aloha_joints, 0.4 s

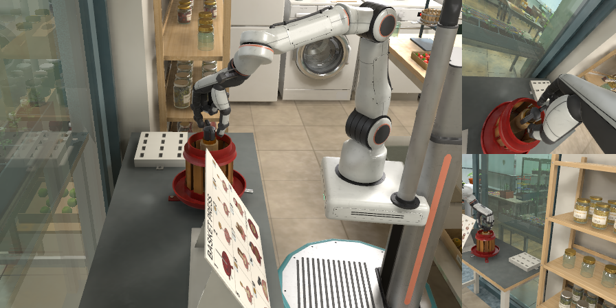R joints -38 3 95 -63 87 57, 555 225 254, 1 0 -100, 81 -59 1, 33, tips 21 29 177, 21 105 178, 8 62 105, -14 57 94, -30 56 84. Torso joints 390. Base. Camera 389 1469 870, 7 -87 -49, -99 -10 2
[-0.656, 0.047, 1.663, -1.099, 1.522, 0.987, 0.24, 0.021, 0.029, 0.177, 0.021, 0.105, 0.178, 0.008, 0.062, 0.105, -0.014, 0.057, 0.094, -0.030, 0.056, 0.084, 0.390, 0.000, 0.000, 0.000]

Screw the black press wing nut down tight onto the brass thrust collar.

[-0.678, 0.139, 1.557, -1.197, 1.748, 1.093, 0.24, 0.021, 0.029, 0.177, 0.021, 0.104, 0.178, 0.008, 0.062, 0.106, -0.014, 0.057, 0.094, -0.030, 0.056, 0.084, 0.390, 0.000, 0.000, 0.000]
